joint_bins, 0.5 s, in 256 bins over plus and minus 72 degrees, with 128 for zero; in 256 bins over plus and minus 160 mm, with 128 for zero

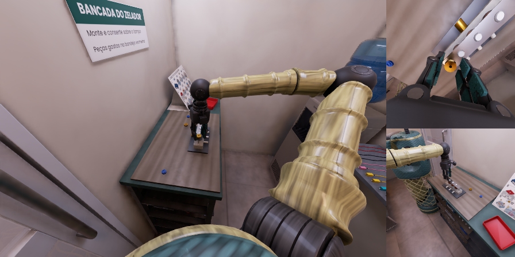R joints 153 69 35 131 -72 -83 67, 521 -355 118, 0 0 -100, -29 -96 0, 37. Torso joints 563. Head -34 38. Camera 122 -49 544, 65 -44 -62, -56 -83 0

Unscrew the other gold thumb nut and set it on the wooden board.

135 124 119 128 130 133 226 84 128 128 128
